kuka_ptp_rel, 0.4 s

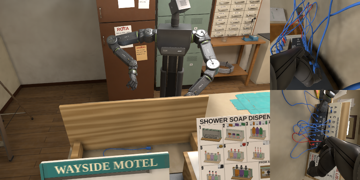R joints 62 79 -95 130 0 -46 27, 473 -302 184, 56 -47 -68, 64 77 0, 16, tips 14 19 91, 14 59 91, 5 36 62, -8 34 56, -18 33 50. L joints 65 21 -99 59 27 -10 -7, 682 69 72, 72 15 -68, -20 98 2, 5, tips 16 -26 91, 15 -49 93, 5 -38 52, -8 -36 47, -19 -35 42. Torso joints 815. Base. Camera 1737 30 1019, -82 -19 -54, -20 98 -4

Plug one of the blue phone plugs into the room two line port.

R: PTP_REL {A1 0.04, A2 -0.13, A3 0.01, A4 -0.15, A5 0.12, A6 0.02, A7 -0.07}
L: PTP_REL {A1 1.18, A2 -1.16, A3 -2.35, A4 -2.51, A5 2.10, A6 1.83, A7 0.08}
L: GRIP(0.0)
L: SET_thumb({thumb_x -0.6, thumb_y -1.1, thumb_z -0.5})
L: SET_index({index_x 0.4, index_y 1.0, index_z -0.7})
